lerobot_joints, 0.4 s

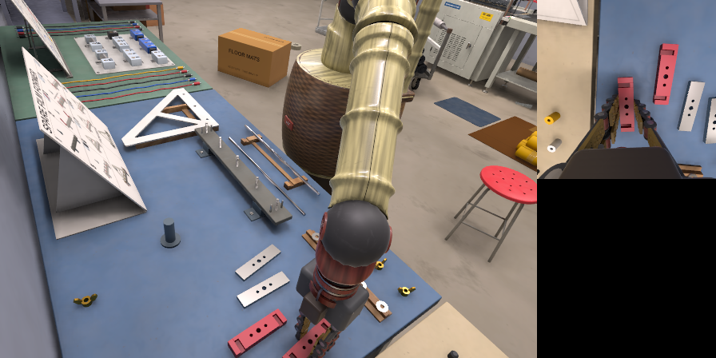R joints -57 66 13 47 0 54 37, 466 670 28, 0 0 -100, 35 -94 0, 27. Torso joints 314. Base. Camera 702 879 605, -36 -69 -63, -92 38 11
{"j1.pos": -57.0, "j2.pos": 65.7, "j3.pos": 12.8, "j4.pos": 47.3, "j5.pos": -0.3, "j6.pos": 53.8, "j7.pos": 36.8, "grip.pos": 21, "t1.pos": 314.0, "forward.pos": 0.0, "left.pos": 0.0, "turn_left.pos": 0.0}

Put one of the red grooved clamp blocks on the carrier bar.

{"j1.pos": -56.2, "j2.pos": 55.4, "j3.pos": 15.0, "j4.pos": 55.4, "j5.pos": -0.2, "j6.pos": 54.0, "j7.pos": 12.7, "grip.pos": 14, "t1.pos": 314.1, "forward.pos": 0.0, "left.pos": 0.1, "turn_left.pos": 0.0}
